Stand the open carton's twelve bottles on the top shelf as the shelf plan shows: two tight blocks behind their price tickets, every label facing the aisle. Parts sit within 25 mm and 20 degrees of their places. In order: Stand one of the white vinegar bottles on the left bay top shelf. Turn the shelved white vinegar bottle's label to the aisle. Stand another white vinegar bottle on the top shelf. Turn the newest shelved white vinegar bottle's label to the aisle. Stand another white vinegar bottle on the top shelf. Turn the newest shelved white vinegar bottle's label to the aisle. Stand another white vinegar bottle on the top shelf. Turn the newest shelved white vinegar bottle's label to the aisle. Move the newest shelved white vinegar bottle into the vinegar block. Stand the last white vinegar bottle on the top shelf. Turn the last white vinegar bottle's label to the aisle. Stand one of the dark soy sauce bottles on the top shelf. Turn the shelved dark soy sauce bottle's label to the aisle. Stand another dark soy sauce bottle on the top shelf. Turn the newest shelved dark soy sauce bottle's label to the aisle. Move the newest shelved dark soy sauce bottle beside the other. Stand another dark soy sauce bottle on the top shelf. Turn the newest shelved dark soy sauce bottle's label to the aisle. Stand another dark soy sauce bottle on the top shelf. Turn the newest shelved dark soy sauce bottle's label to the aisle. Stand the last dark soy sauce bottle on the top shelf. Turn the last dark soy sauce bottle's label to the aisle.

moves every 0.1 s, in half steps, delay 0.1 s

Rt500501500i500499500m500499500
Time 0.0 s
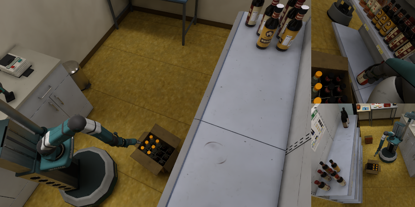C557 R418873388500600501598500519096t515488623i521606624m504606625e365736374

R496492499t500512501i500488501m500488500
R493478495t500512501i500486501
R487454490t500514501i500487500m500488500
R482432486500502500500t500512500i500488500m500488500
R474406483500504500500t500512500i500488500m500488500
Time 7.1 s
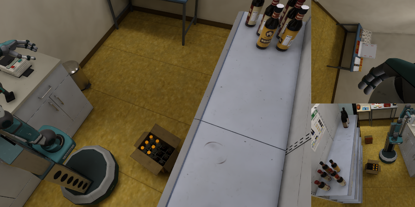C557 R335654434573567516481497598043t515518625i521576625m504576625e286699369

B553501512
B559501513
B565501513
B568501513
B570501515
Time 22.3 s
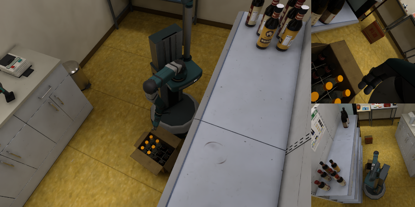C557 R461895440482598511462503408043t515518625i521576625m504576625e465756446

R498482499e500482500
hold
R500498500
hold
hold
R494514489499504497500
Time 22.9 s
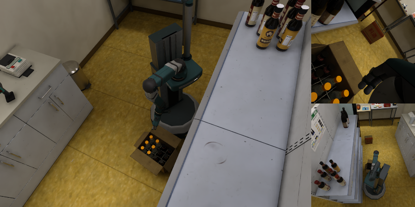C557 R461893440482598511462503408043t515518625i521576625m504576625e465754446

R487532478500506494500
R477558461501512487500
R468578446500516485500
R463592436500520483500
R461596431501522481500
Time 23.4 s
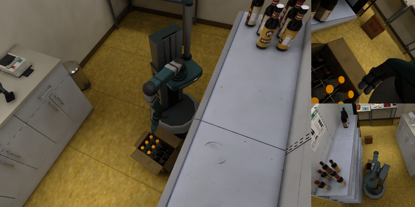C557 R456907431492599512454507412043t515518625i521576625m504576625e463767443

R465596432500520483500
R469596438500518485500
R475596454500514489500
R483594467499510493500
R491592484499506497500
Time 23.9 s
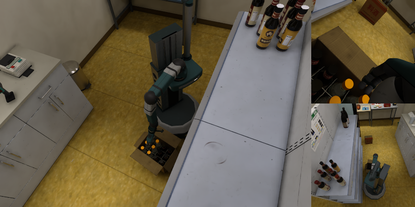C557 R448930416508599513442515420043t515518625i521576625m504576625e464786442

R498586495
R500564500
R500542500
R500520500
hold
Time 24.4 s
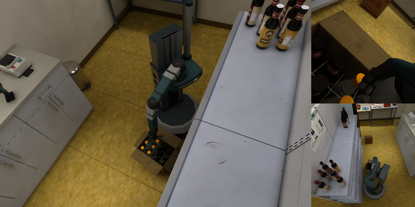C557 R447950414510599513440516421043t515518625i521576625m504576625e466807445

hold
R499500502500500500500
R500502500497500501500
R503512503491500507500
R506526507482500512500
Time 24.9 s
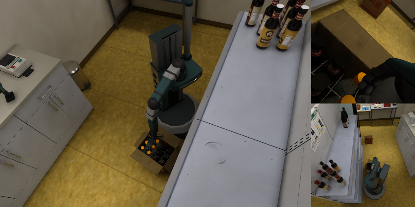C557 R447951414507599510440512421043t515518625i521576625m504576625e466809445

R506536507481500514500
R502542505487500510500
R501536503493500506500
R500528500
R500516500
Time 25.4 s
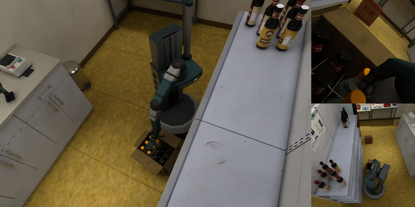C557 R448961415500600500440500420043t515518625i521576625m504576625e469821449

hold
hold
hold
Rt500513500i500489500m500488500
R501500498
Rt500512500i500488500m500488500
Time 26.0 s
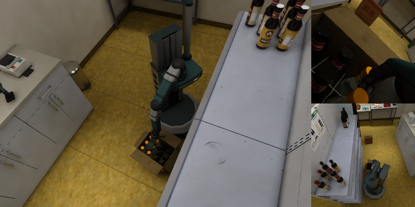C557 R448961415500600500440500420031t515524625i521570625m504570626e470822450

Rt501505498i500498499m500501499
Rt502518494i499491497m500500498
Rt503529489i499484494m500496497
Rt503529489i499480493m500493497
Rt503530489i499477492m501490497
Rt504529489
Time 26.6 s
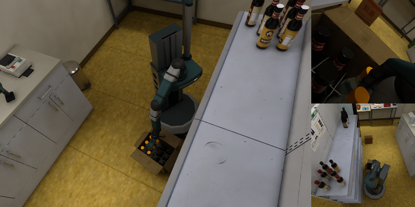C557 R448962414500600500440500420024t514528624i521569625m505566625e470822450

hold
Rt503524492i499482495m500493498
R498498499t503521493i499483495m500495498
R500490500
R500476500
R498452499t503523493m500494498
R498424499t503526491i499480494m500493498
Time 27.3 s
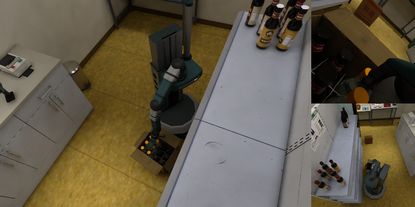C557 R448957415500600500440500420025t515527624i521569625m504566625e468817448

R499398497t504529489i499478493m500492497
R499386497t504530488i499477492m501491496
R500382500
R500382500m501492497
R501382498
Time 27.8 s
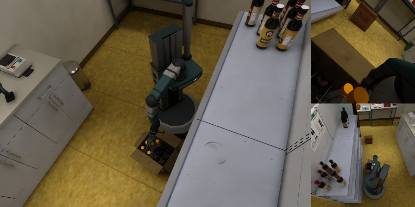C557 R448930415499600500440499420024t516528624i520569626m504565625e464789442

R501384498
R500386500
R500386500
R500386500
R501384498
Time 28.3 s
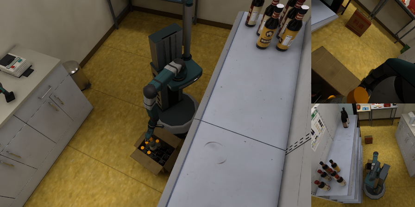C557 R448901415500600500440500420024t516528624i520569626m504565625e465760444

R500382500
R500376500
R500372500
R501368498
R501382498t502530489
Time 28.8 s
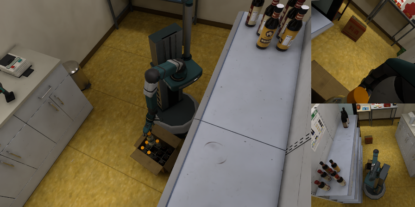C557 R448869415500600500440500420024t516528624i520569626m504565625e474731455

R500406500
R500440500
R499472497
hold
hold
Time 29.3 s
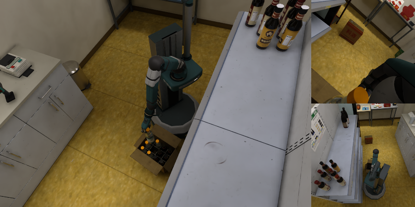C557 R448856414500600500440500420024t516528624i520569626m504565625e479720462

hold
hold
R502492501
R502486501e501488503
R500478500e501480503
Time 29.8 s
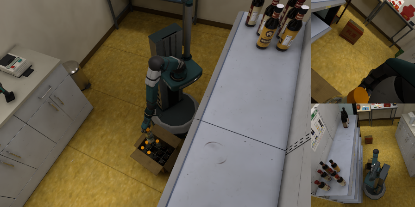C557 R448856414500600500440500420024t516528624i520569625m504565625e479719462

R500472500t501530488e500472500
R499464502e501466503
R500456500e501458503
R500452500e503454503
R500446500e504450506
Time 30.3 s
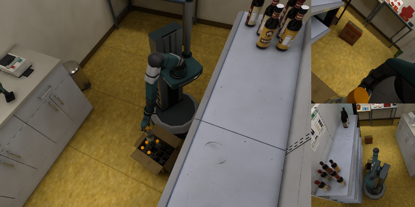C557 R448847414500600500440500420024t514528624i520569625m504565625e479711462

R500442500e507446509
R502444501e506448507
R502452501e503454503
R502456501e501456503
R500454500e501456503
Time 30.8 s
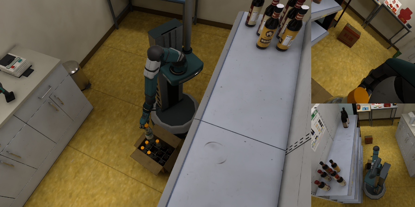C557 R448835414500600500440500420024t514528624i520569625m504565625e480701463

R500450500e503454503
R499454502e501456503
R501454503e501456503
R502454501e502456501
R500450500e503454503
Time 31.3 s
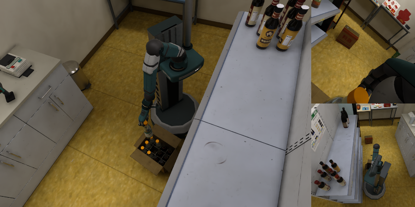C557 R448823414500600500440500420024t514528624i520569625m504565625e480687463

R500452500e503454503
R500454500e501456503
R502456501e502456501
R500454500e501456503
R500454500e501456503
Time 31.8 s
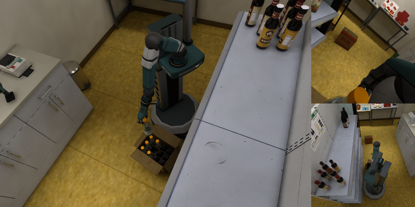C557 R448812414500600500440500420024t514528624i520569625m504565625e480676463

R500454500e501456503
R502452501e503454503
R502452501e503454503
R500452500e501454503
R500452500e501454503
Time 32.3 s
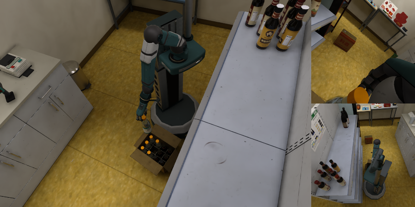C557 R448801414500600500440500420024t514528624i520569625m504565625e480665463

R499454502e501454503
R501452503e503454503
R502450501e503454503
R500450500e503454503
R500454500e501456503
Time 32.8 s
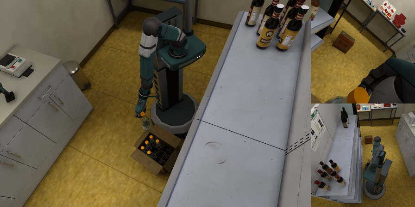C557 R448790414500600500440500420024t514528624i520569625m504565625e480654463

R500454500t504530488i500476491m500493497e501456503
R502452501e501454503
R502450501e503452503
R500452500e501454503
R500454500e501456503
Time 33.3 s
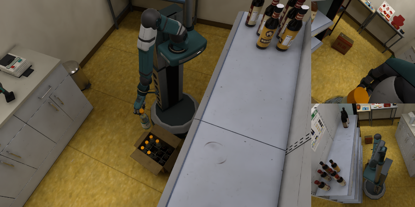C557 R448780414500600500440500420024t514528624i521568625m504565625e480645463

R500454500e501456503
R501454503e501456503
R501458503e500458500
R500464500e498464495
R500472500e497472497
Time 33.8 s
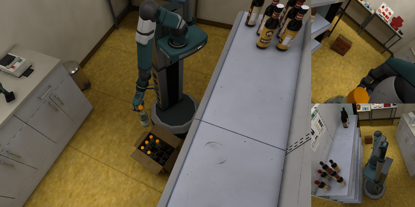C557 R448769415500600500440500420024t514528624i521568625m504565625e479633462

R500480500e499484497
R502486501
hold
hold
R500494500
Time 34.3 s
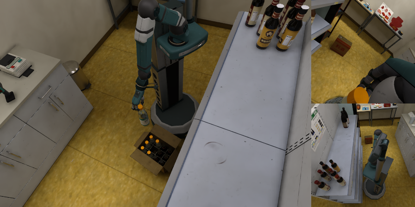C557 R448767414500600500440500420024t514528624i521568625m504565625e479630462

hold
hold
hold
R505484498500500500500
R510474496500498500500
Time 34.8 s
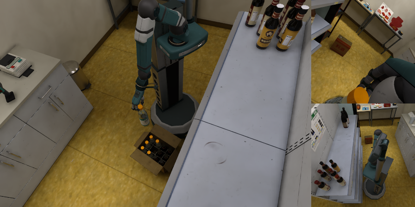C557 R448766414500600500440500420024t514528624i521568625m504565625e479630462

R518460492500496500500
R526448489500494500500
R535434484500492500500
R542420480500490500500t505530488
R550404477500488500500
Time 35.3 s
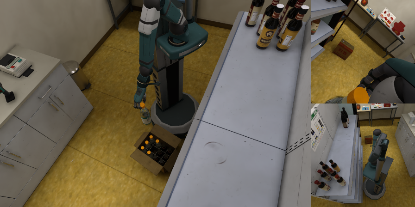C557 R454755411500600500444500417024t514528624i521568625m504565625e486623467

R557392475500486500500
R564382474500484500500
R570376476498484499500
R572372477499484497500
R574372478501482498500
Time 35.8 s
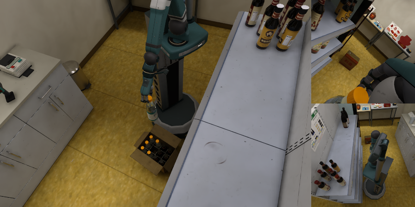C557 R471723405500600499457499410024t515528624i521568625m504565625e506609489

R575372480501482498500
R576372483501482498500
R575370485499482497500
R574370487498484499500
R575370489499484497500
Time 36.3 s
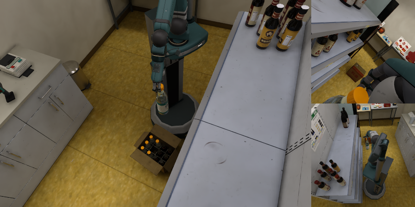C557 R487695401501600499471499404024t515528624i521569625m504565625e514606506

R576370492501482498500
R578372494501482498500
R579376497499482497500
R585386502499480497500
R593398505499478497500
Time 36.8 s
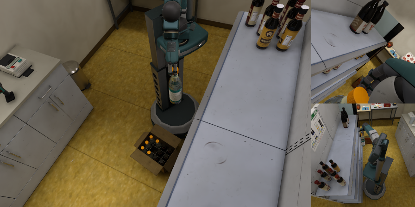C557 R506663400501600499486499401024t515528624i521568625m504565625e516606517

R601414510501476498500
R608426515501474498500
R616442522501470498500
R624456530499468497500
R630472541499466497500
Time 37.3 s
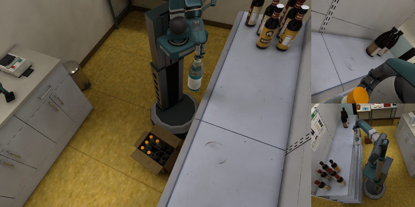C557 R535644404502600500513499401024t515528624i521569625m504565625e514606519

R633484549501464498500
R627492553501464498500
R624494551501466498500
R616496548501468498500
R609496546501472498500
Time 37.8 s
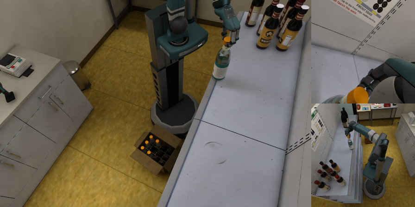C557 R565643416501600500543500409024t515528624i521569625m504565625e510606519

R601498538501474498500
R595498531499478497500
R591498521499480497500
R585498513501482498500
R581500507501486498500
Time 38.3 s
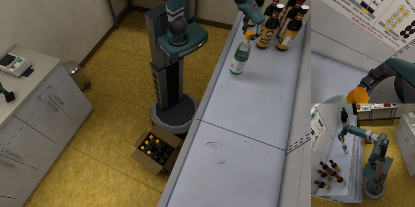C557 R588644422501600501560500420024t515528624i521569625m504565625e513606512

R576500504501488498500
R567498505501488498500
R555496507499490497500
R543498504499492497500
R535496505500494500500
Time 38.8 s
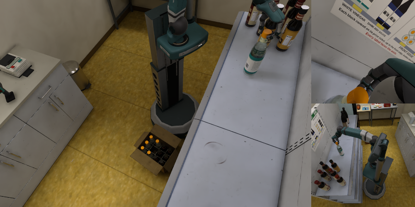C557 R604645422502600501567499426024t515528624i521569625m504565625e520606505

R525496503500496500500
R518496503m501494499
hold
hold
hold
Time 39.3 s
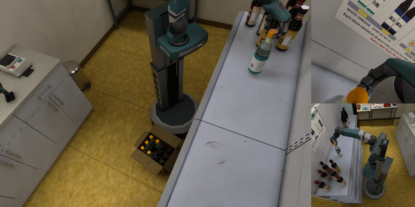C557 R608645423502600501569500427024t515528624i521569625m504565626e522606503

R499494502500500500500
hold
hold
R501496503
R504496501
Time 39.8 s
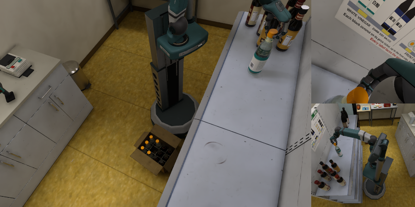C557 R608645423502600501569500427024t515528624i522569625m504565626e522606503

R508500501498498499500
R510502502
R510502502
R510500502500498500500
R507500503
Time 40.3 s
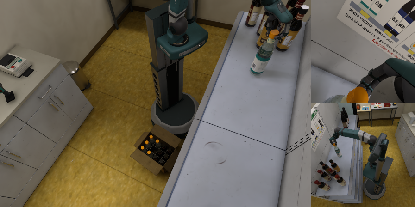C557 R610646423502600501570499428024t515528624i522569625m504565626e523606502

hold
Rt503529489m500493497
R499494502
hold
hold
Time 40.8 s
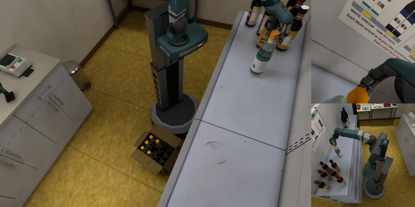C557 R611647423502600501570499429024t515528624i522568625m504565625e523607501

hold
R499496502
R499500502
R499504502
R499506502
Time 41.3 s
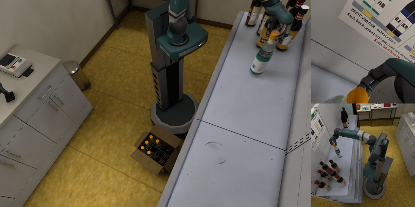C557 R611648423502600501570499429024t515528624i522568625m504565625e523607502

R499506502
R497506501
R497504501
R499504502
R499506502
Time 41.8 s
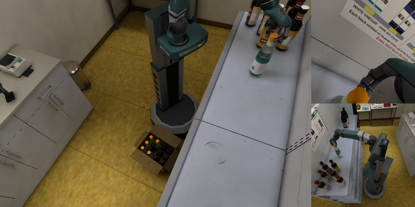C557 R611651423502600501570499429024t515528624i522568625m504565625e523606502

R500494500
R500494500500500500500
hold
hold
hold
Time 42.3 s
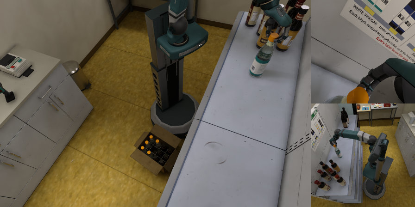C557 R611651423502600501570499429024t515528624i522568625m504565625e523606502

hold
Rt503528490m501494498
R500500500t501514496i499488497m500497499
Rt500499500i500501500m499500500
Rt500498500i500503500m500502500
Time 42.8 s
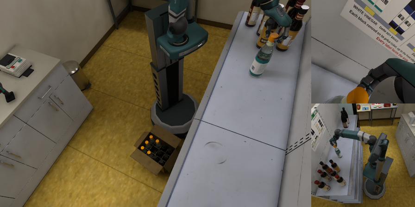C557 R611651423502600500570499429026t515526625i521569626m504565625e523606502

Rt500497500i500504500m500505500
R498496499t500489500i500511500m501511500
R498488499t500484499i500512500m500514500
R500472500t500489500i500507500
R500458500503500503500t500496500
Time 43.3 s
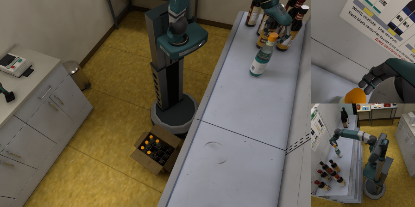C557 R611648423502600500570498429054t515512624i522582626m504580625e523606502

R503458499511502511500
R504466495521504517500
R507478494527506524500t500501500
R507484494528506526500
R506486496528506526500
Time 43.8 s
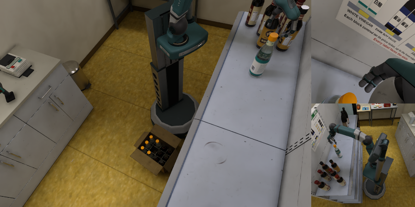C557 R611639423487597519566522428054t515512624i522581626m504581625e535611490

R504490495527508524500
R504494495525510523500
R501498496524512520500
R501502496517510516500
R501502498511508511500
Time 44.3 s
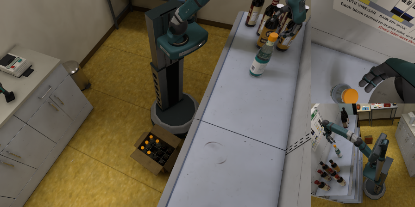C557 R612638422473587540553548430054t515512624i522581626m504581625e552623473

hold
hold
hold
hold
R500518500505500504500
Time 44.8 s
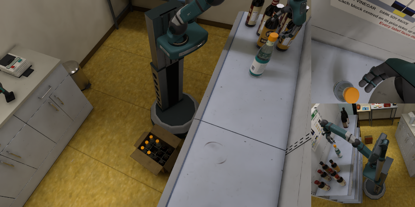C557 R612638423472586542551551431054t515512624i522581626m504581625e555626471

R500538500508500507500
R503554499511500511500
R503558499511500511500
R503550499
R500534500
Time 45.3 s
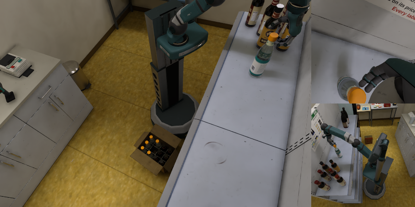C557 R612650423465580549546560435054t515512624i522581626m504581625e555626471

R497516501500500500500
hold
hold
hold
Rt500506500i500494500m500494500
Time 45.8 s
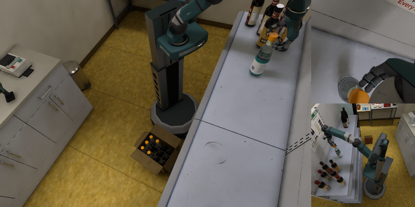C557 R612652423465580549546560435054t515512624i522581626m504581625e554625472

Rt500512500i500488500m500488500
Rt500512500i500488500m500488500
R500500500t500511500i500492500m500489500
Rt500498500i499500500m500495500
Rt500503499i499496499m500500499
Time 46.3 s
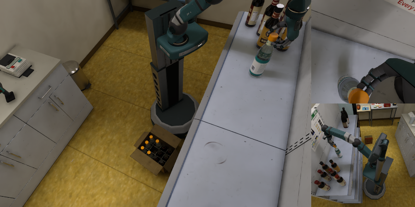C557 R612652423465580549547560435036t515519625i521573626m504568626e554625472

Rt501508498i499493498m501499499
Rt501514497i500490498m501498499
R499500502500496500500t501515497i500489498m501496499
R499500502500490500500m500496499
R503500503502474501500t500513497
R505500504502458501500
